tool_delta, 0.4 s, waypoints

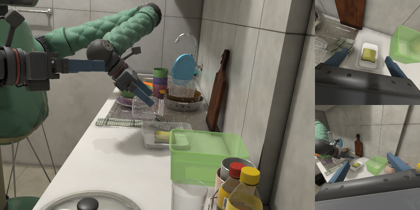R -143 118 592, 78 7 62, 62 -22 -76, 110. L -10 269 923, 76 64 5, 6 0 -100, 110. Camera 423, 2 31 95, 100 -7 0

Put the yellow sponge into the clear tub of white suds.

done
